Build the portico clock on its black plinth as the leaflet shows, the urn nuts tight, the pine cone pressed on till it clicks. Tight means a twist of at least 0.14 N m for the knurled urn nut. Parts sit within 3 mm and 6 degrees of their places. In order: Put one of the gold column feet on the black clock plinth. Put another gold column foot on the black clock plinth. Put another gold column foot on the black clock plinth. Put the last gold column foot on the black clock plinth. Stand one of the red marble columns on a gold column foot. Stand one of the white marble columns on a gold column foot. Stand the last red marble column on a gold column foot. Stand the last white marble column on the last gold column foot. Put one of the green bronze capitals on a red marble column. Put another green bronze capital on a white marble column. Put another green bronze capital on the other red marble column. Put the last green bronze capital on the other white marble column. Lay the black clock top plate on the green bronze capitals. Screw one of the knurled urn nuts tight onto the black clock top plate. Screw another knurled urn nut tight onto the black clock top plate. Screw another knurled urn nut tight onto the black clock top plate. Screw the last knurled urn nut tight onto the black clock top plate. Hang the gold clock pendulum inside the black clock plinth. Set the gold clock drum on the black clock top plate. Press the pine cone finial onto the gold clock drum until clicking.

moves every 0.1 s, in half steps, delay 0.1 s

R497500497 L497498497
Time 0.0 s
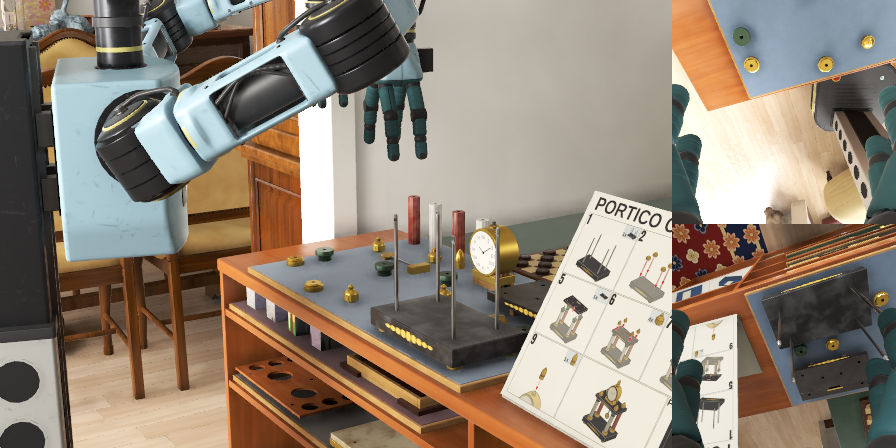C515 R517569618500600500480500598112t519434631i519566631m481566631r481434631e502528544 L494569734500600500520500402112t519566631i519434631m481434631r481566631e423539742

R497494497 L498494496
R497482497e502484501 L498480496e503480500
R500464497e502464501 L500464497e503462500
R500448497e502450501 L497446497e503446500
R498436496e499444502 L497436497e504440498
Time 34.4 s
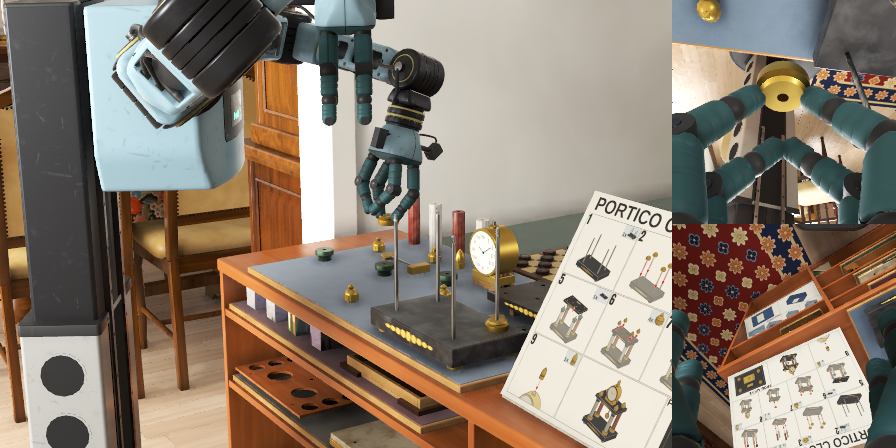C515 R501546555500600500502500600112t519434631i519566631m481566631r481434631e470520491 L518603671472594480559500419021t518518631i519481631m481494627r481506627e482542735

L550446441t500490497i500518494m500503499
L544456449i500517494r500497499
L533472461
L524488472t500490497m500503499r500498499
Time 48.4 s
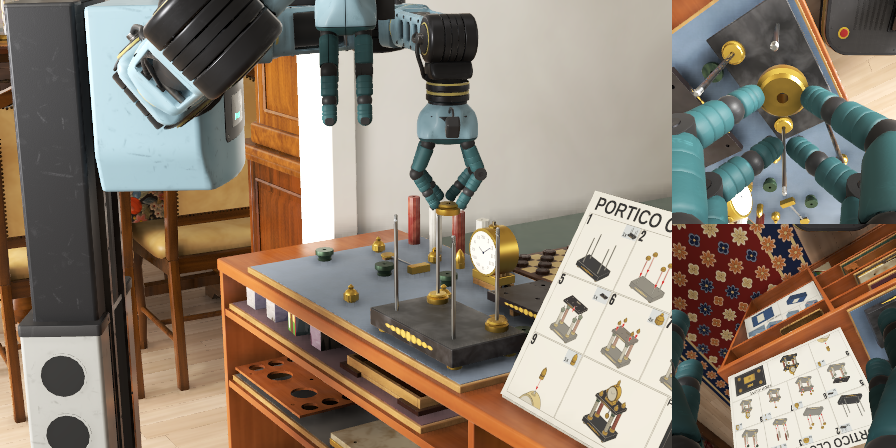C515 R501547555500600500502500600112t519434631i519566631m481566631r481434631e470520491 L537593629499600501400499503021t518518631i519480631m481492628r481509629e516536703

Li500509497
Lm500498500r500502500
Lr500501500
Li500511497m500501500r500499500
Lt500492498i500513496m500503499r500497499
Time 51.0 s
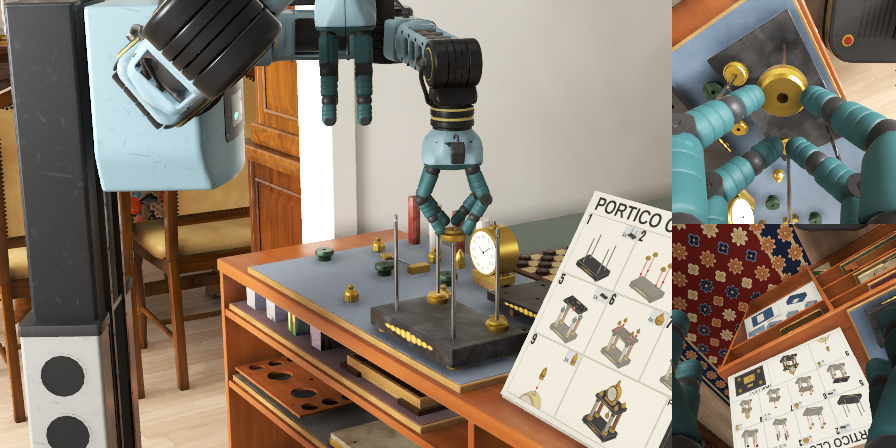C515 R501547555500600500502500600112t519434631i519566631m481566631r481434631e470520491 L537599625500600500400500503022t518518631i519480631m481492628r481509628e518539698

L497500501i500509497r500502500
hold
Lt500493498i500511497m500501500r500499500
L499504502t500492497i500514495m500504499r500497499
L497514501503500499500t500491497i500515495r500495498
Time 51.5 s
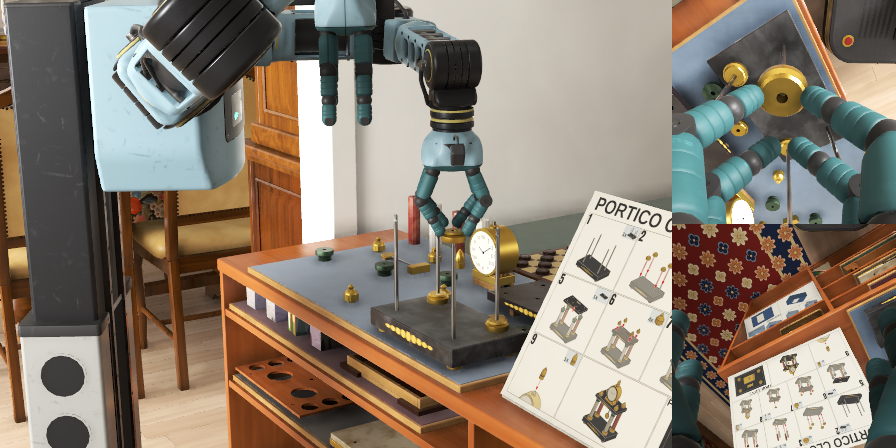C515 R501547555500600500502500600112t519434631i519566631m481566631r481434631e470520491 L537600625500600500400500503021t518518631i519480631m481492628r481509628e518540698

L497524501509500500500i500514495r500497499
L498528499519500499500t500492498r500499500
L499528497528500499500t500493498i500513496m500500499
L498524495535500498500i500512496m500499500r500501500
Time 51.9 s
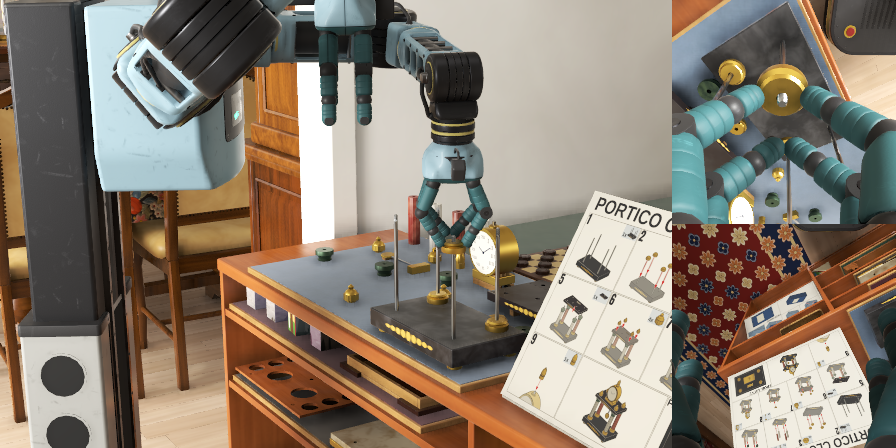C515 R500546555500600500502500600112t519434631i519566631m481566631r481434631e470520491 L537604625500599510400499503021t518517631i519480631m481493628r481508628e520541693

L497522494538500498500t500494498i500511497m500498501r500502501
L496520495538500498500i500510497m500498501
L497520496538500498500r500502501
L497522496538500498500
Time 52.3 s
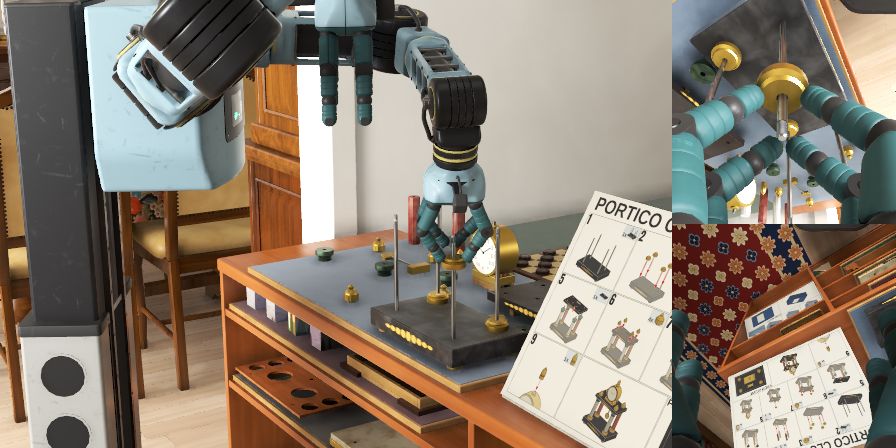C515 R500547554500600500502500600112t519434631i519566631m481566631r481434631e470520491 L537608624500594533400499502022t518518631i519480631m481492628r481510629e522541679

L497526496539500499500e501504414
L497528494539500499500e496502411
L498538495535500498500e491508416
L497554496529500497500e486520424
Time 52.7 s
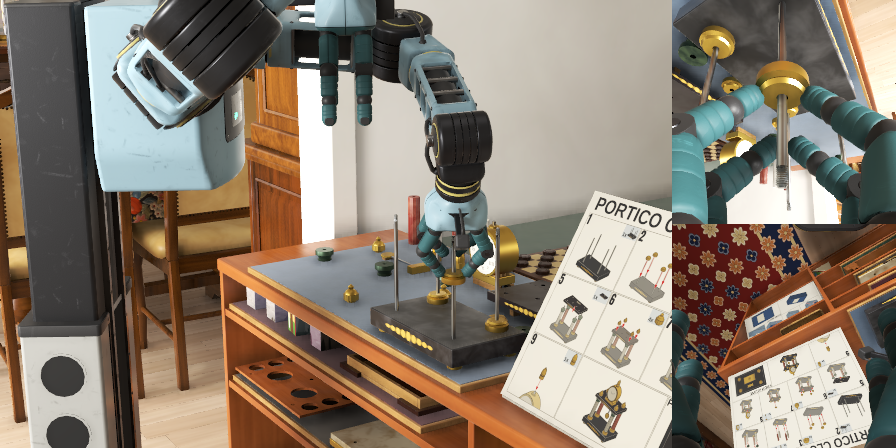C515 R501547554500600500502500600112t519434631i519566631m481566631r481434631e470520491 L537614623500584555400499502022t518518631i519480631m481491628r481510629e522542664

L498564499519502499500e486536442
L497566501510502499500
L497562501
L496554503
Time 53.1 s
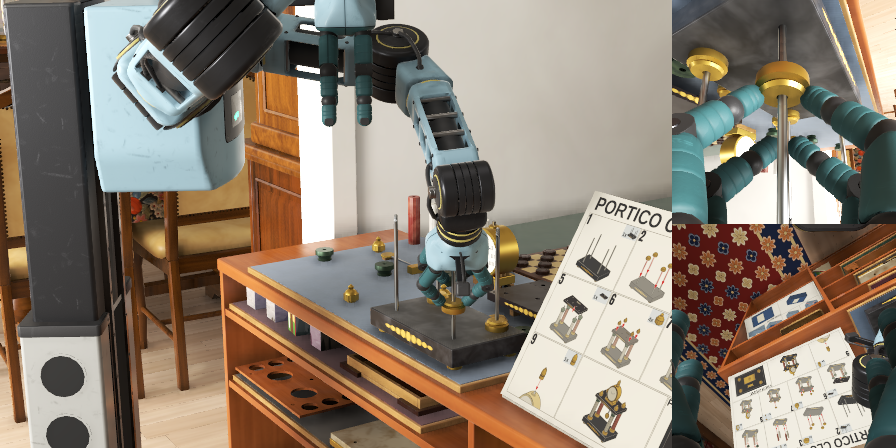C515 R501547554500600500502500600112t519434631i519566631m481566631r481434631e470520491 L537625623501578562400499502022t518518631i519480631m481491628r481510629e520548655

L499546502
L499536502
L496526503
hold
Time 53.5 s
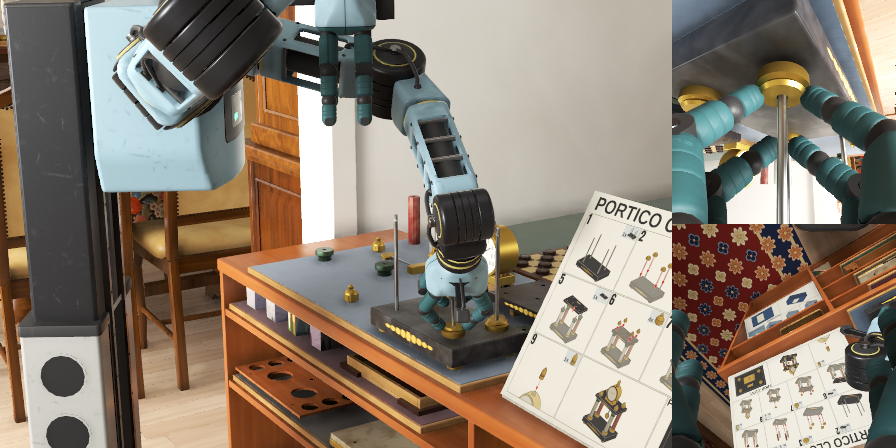C515 R500547554500600500502500600112t519434631i519566631m481566631r481434631e470520491 L537632623501578562400499502022t518518631i519480631m481491628r481510629e518553654

hold
hold
L499500502
hold
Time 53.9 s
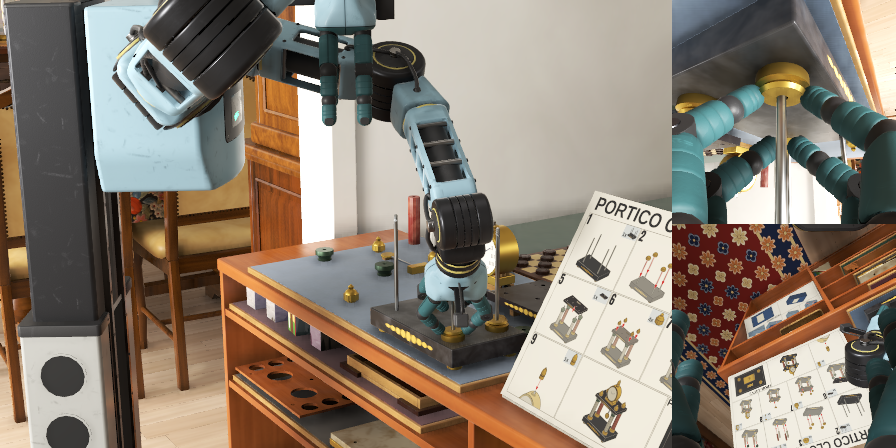C515 R500547555500600500502500600112t519434631i519566631m481566631r481434631e470520491 L537633623501579562400499503022t518518631i519480631m481491628r481510629e518553654

hold
Lt500497499i500505499
Lt500499500i500499500
Lt500502500i500498500m500498500r500502500
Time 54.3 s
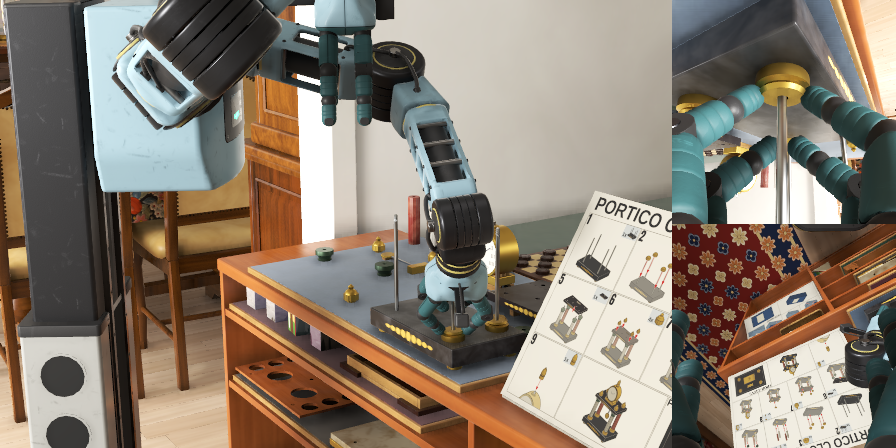C515 R500547554500600500502500600112t519434631i519566631m481566631r481434631e470520491 L537633623501579562400499503023t518518631i519479632m481491628r481510629e518553654

Lt500504500i500496500m500495500r500505500
Lt500511499i500490499m500486501r500513501
Lt500513500i500487500m500482502r500517502
Lt500509500i500493500m500484502r500515502
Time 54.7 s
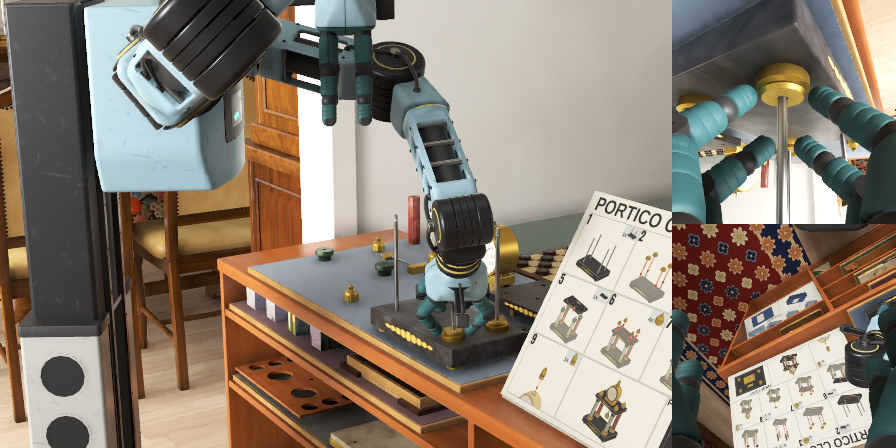C515 R501547554500600500502500600112t519434631i519566631m481566631r481434631e470520491 L537633623501579562400499503040t518527631i519471631m481481629r481520630e518553654

Lt500503500i500498500
Lm500494501
Lr500503500
L498486492500498500500
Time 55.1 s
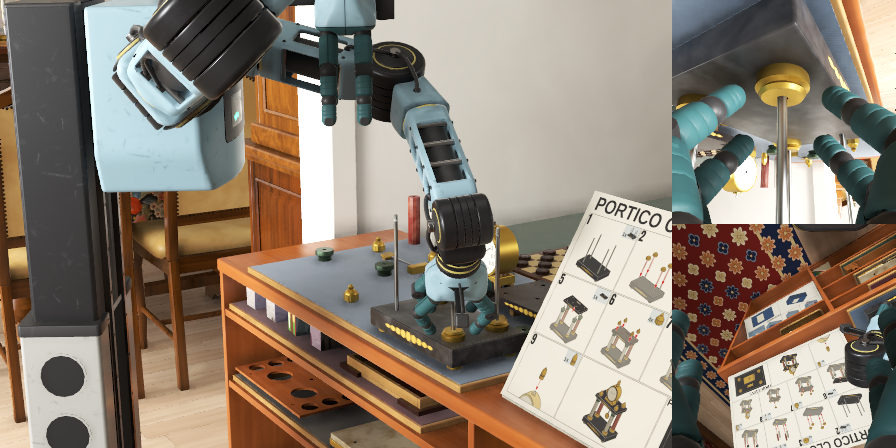C515 R500547554500600500502500600112t519434631i519566631m481566631r481434631e470520491 L537633623501579562400499503046t518531631i519469631m481470631r481529631e518553654

L496462473500496500500
L495436454498488499500
L493414442498478499500
L490400438498468499500
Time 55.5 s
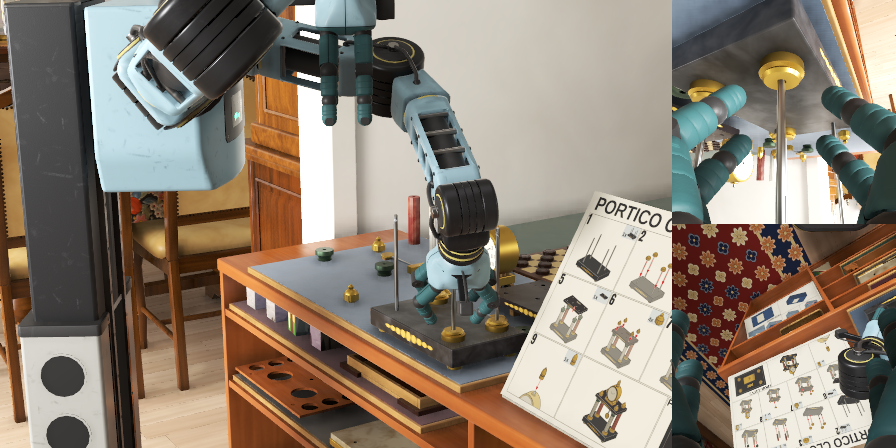C515 R500547554500600500502500600112t519434631i519566631m481566631r481434631e470520491 L537624616497579561400500496046t518531631i519469631m481470631r481531631e517550649

L487390443498460499500
L485384456498454499500e493454471
L484378471498452499500e498438487
Re500500500 L482380495496450498500e508422511
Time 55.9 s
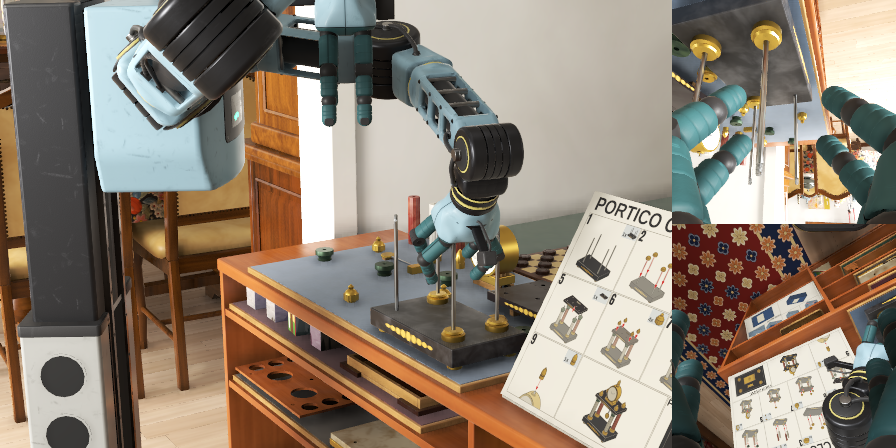C515 R501547554500600500502500600112t519434631i519566631m481566631r481434631e470520491 L535604607482580557404500470046t518531631i519469631m481470631r481531631e517541645

L486384522496448498500e514408537
L491398554497446501500e514400567
L499416581497442501500e512402588
L511438601497440501500e508424607
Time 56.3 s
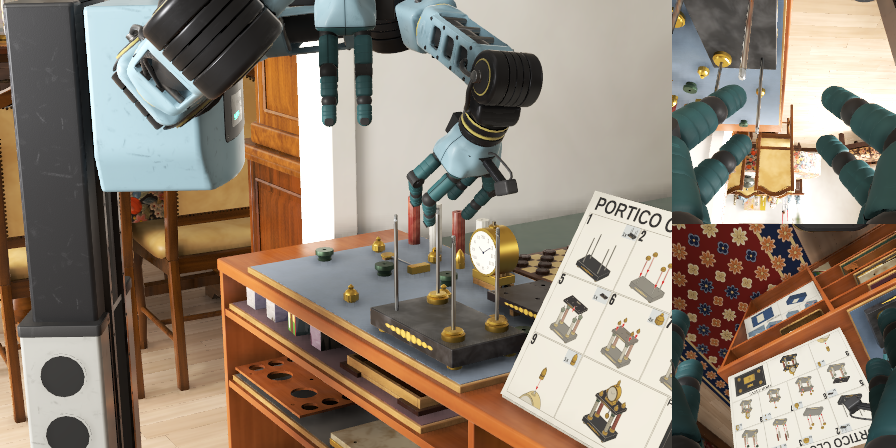C515 R500547554500600500502500600112t519434631i519566631m481566631r481434631e470520491 L533586613467582547418500442045t518531631i519469631m481470631r481531631e519524655

L522458612498438499500
L533480616498438499500
L542498616498438499500
L548514612499438497500
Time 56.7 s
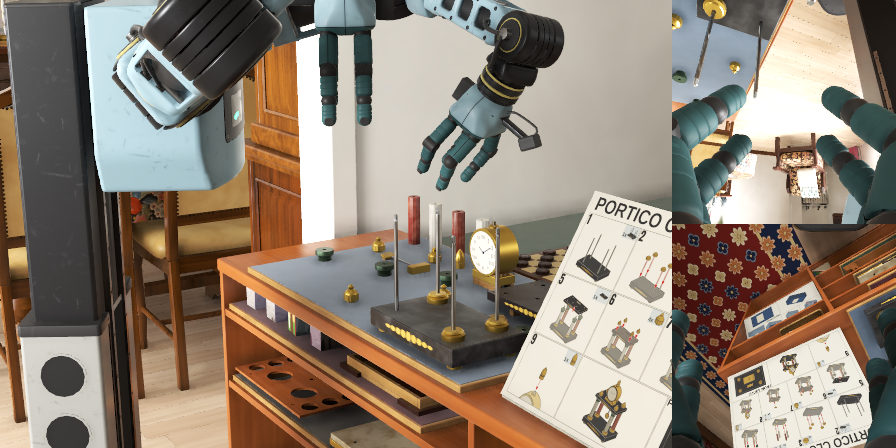C515 R500547555500600500502500600112t519434631i519566631m481566631r481434631e470520491 L538581632453583530446500416045t518531631i519469631m481470631r481531631e520518676

L552528605499438497500
L557542597499440497500
L562556588500442496500
L563570577500442496500
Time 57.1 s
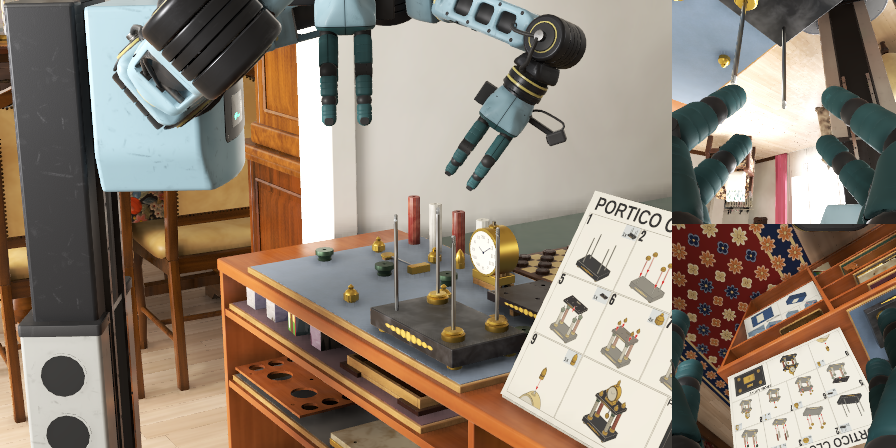C515 R500546555500600500502500600112t519434631i519566631m481566631r481434631e470520491 L548587649446584510480499402045t518531631i519469631m481470631r481531631e519523690

L560582566500444496500
L553594554501446494500
L544606540501448494500
L532614524501452494500
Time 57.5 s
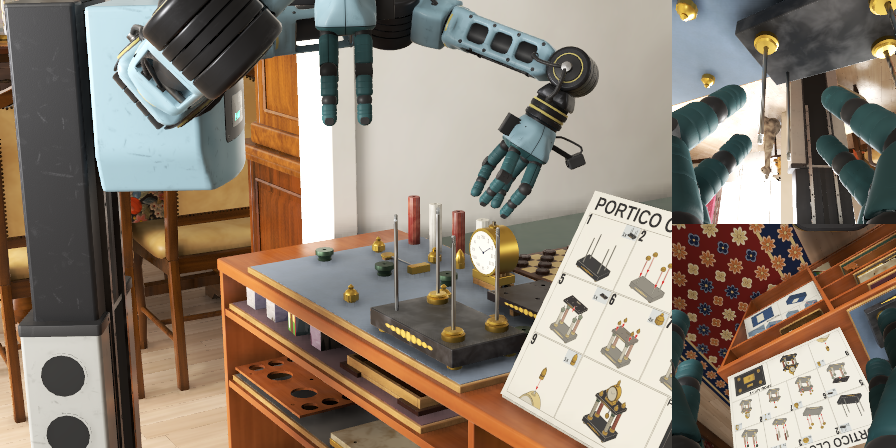C515 R501546555500600500502500600112t519434631i519566631m481566631r481434631e470520491 L559604659447585492515500401045t518531631i519469631m481470631r481531631e520534692

L518620512501456494500
L504614500503460495500
L494604494503466495500
L488588489500474496500
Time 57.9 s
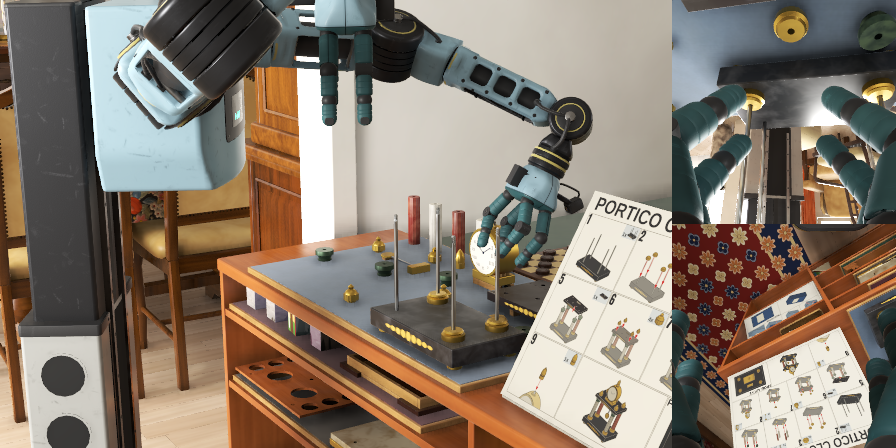C515 R501546555500600500502500600112t519434631i519566631m481566631r481434631e470520491 L561624660452586480539501408045t518531631i519469631m481470631r481531631e520546691

L483572489500480496500
L485550490499486497500
L489526494
hold
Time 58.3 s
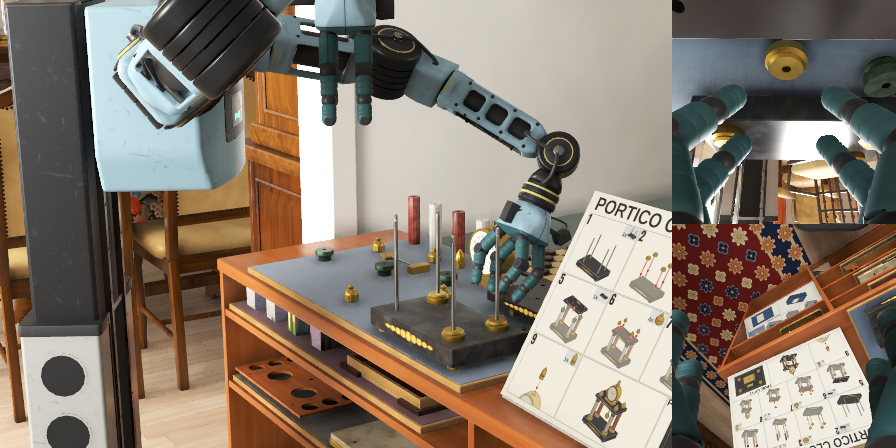C515 R500546555500600500502500600112t519434631i519566631m481566631r481434631e470520491 L559634658455586476548500412045t518531631i519469631m481470631r481531631e519551692

hold
hold
L491514495
L486530492
L484538491
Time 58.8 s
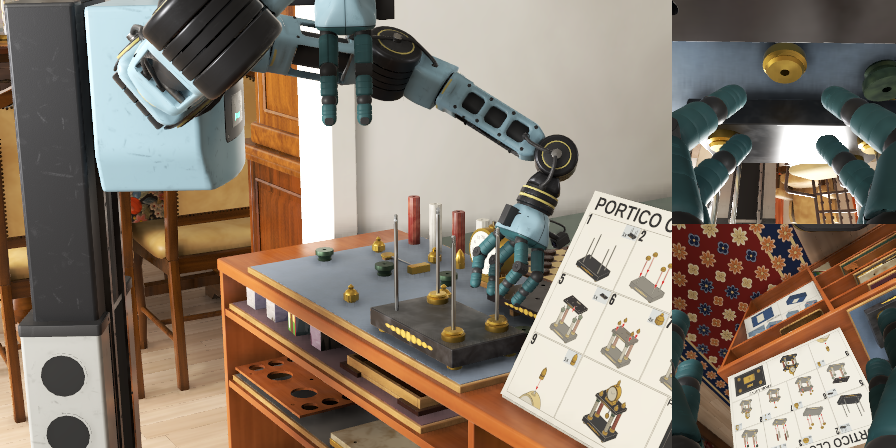C515 R500546555500600500502500600112t519434631i519566631m481566631r481434631e470520491 L558636657456586476548500412045t518531631i519469631m481470631r481531631e518552692

L485534494
L487528495
L490522497
hold
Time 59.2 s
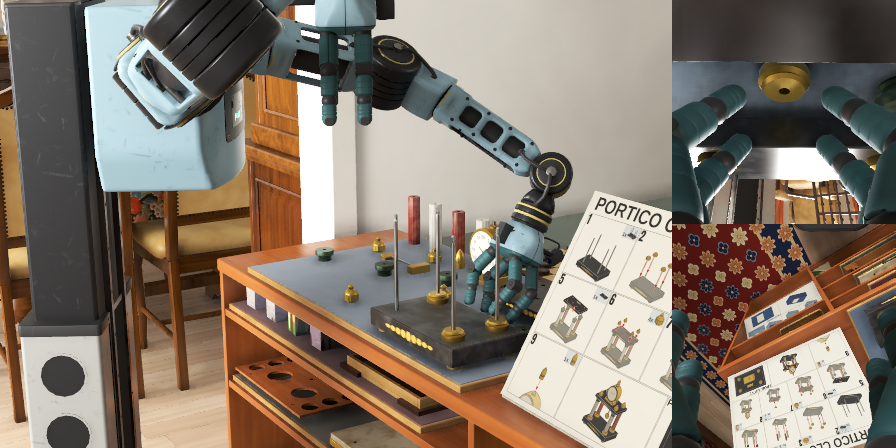C515 R501546555500600500502500600112t519434631i519566631m481566631r481434631e470520491 L556642656456586475548500412045t518531631i519469631m481470631r481531631e518555691

L496506500
hold
hold
L497498501
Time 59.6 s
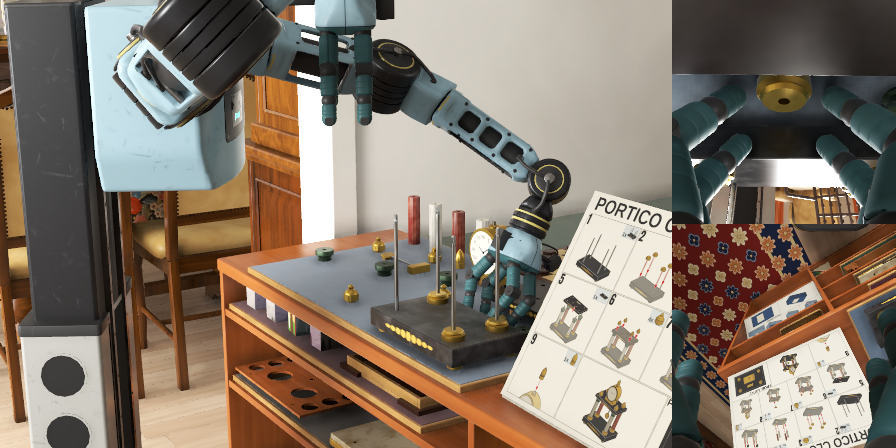C515 R501546555500600500502500600112t519434631i519566631m481566631r481434631e470520491 L556643656456586476548500412045t518531631i519469631m481470631r481531631e518556690

Lt500494500i500506500m500506500r500494500
Lt500488500i500512500m500512500r500488500
Lt500488500i500512500m500512500r500488500
Lt500495500i500505500m500505500r500495500
Lt500492497i500514495m500513495r500488496
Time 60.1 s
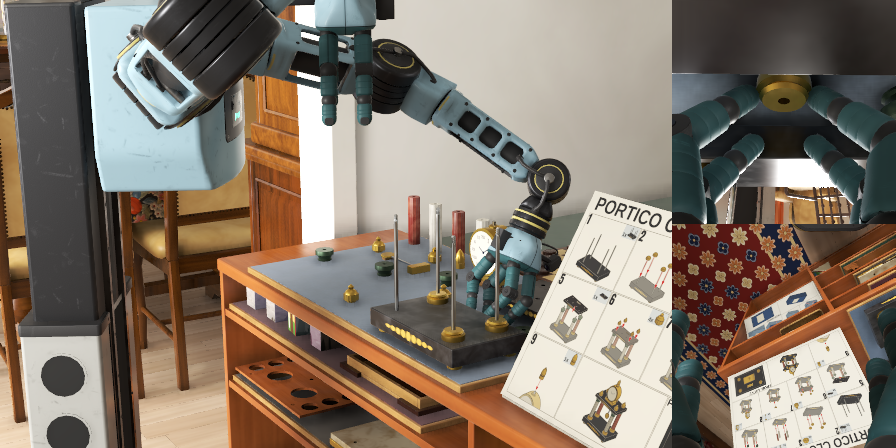C515 R500546555500600500502500600112t519434631i519566631m481566631r481434631e470520491 L556643656456586476548500412028t518521632i519477632m481480631r481520631e518555691

Lt500482492i500530486m500526487r500474488
Lt500473486i500541475m500537477r500463477
Lt500478489i500534481m500524485r500475485
Lt500475488i500536479m500521487r500479486
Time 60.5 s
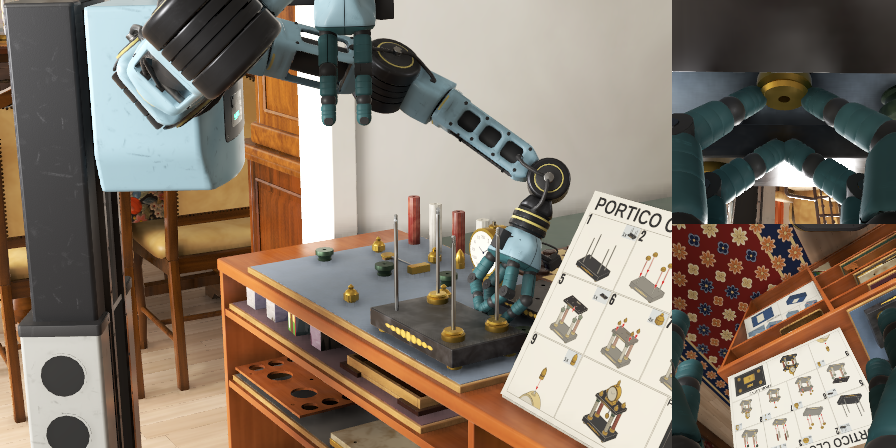C515 R500546555500600500502500600112t519434631i519566631m481566631r481434631e470520491 L556643656456586476548500412020t518517629i519482630m481495625r481505625e518555690

Li500537478r500478486
Lt501475488i500538477m500522486r500477485
L497498501t501474487i500539476m500523484r500476484
Li500540475m500524483
L497498501t500474488i500539476m500523484
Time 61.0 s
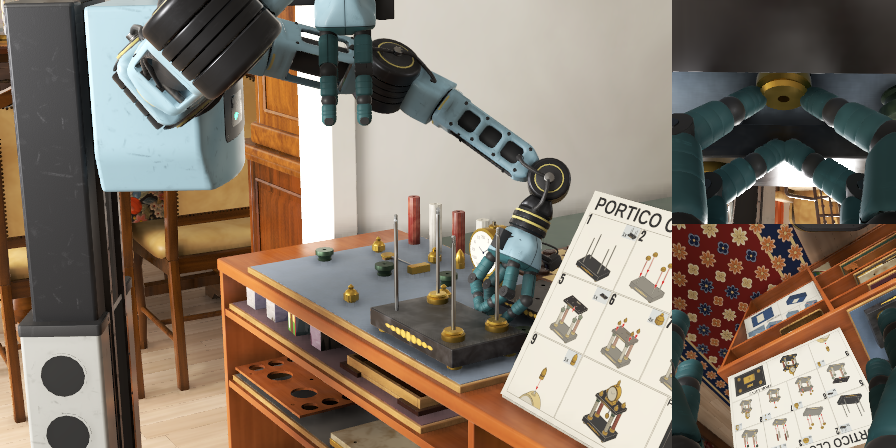C515 R500547555500600500502500600112t519434631i519566631m481566631r481434631e470520491 L556643656456586476548500412020t519517629i519482630m481496625r481505626e518555691

L497496501t499479491i500533483m500517490r500482490
L497494501t499485495i500525489m500509496r500490495
L497492501t500490498i500519494m500503500r500496499
L497476501i500519493e501478507
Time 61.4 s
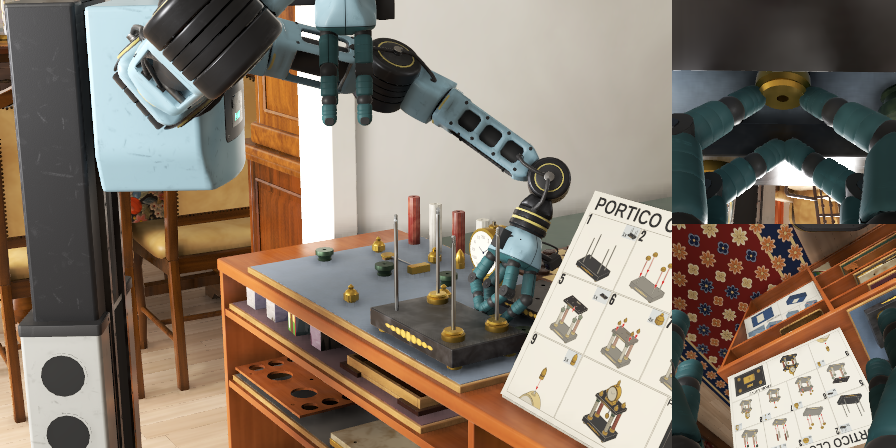C515 R501546555500600500502500600112t519434631i519566631m481566631r481434631e470520491 L556642656456586476548500412020t518517629i519481630m481495626r481506626e518555691

L497456501500502500500t500490497i500518494m500503499r500497499
L496436503500514500500t500490497i500516494m500502499r500498499
L494424503500528500500
L492422502500540500500t500489496i500518493m500504498r500496498
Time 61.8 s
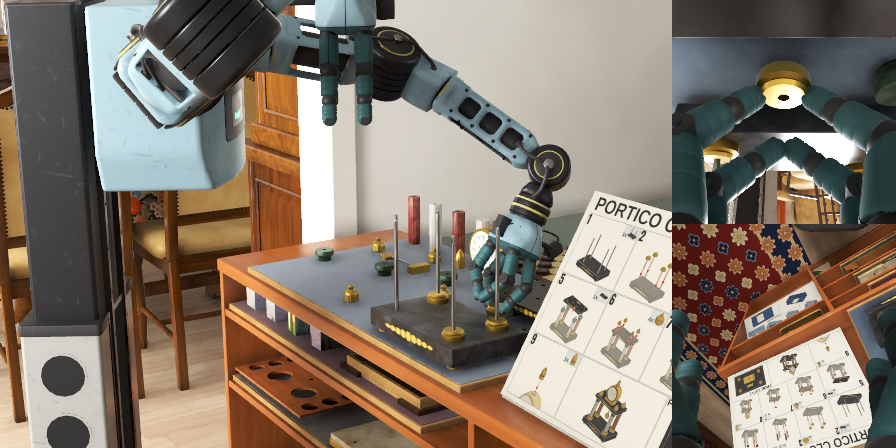C515 R501546555500600500502500600112t519434631i519566631m481566631r481434631e470520491 L556635656455586478544500410021t519518631i519481631m481494627r481507627e519548694

L491424504500544500500i500519492m500505497r500494497
L489430503500546500500t500487495i500521491m500507496r500493496
L486436504502544501500t500486495i500522491m500508496r500491496
L485440503501544503500t500485494i500524489m500509495r500490495
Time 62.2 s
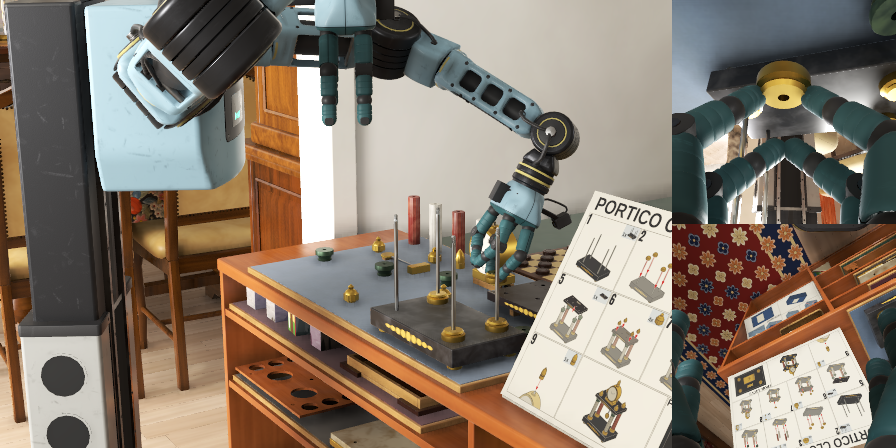C515 R501547555500600500502500600112t519434631i519566631m481566631r481434631e470520491 L554622657451587490519500402021t519518630i519481631m481495626r481507627e519540694

L485444503501544503500
L483446502499544502500
L482448504500546500500e502462492
L479450505500546500500i501525489m500509495
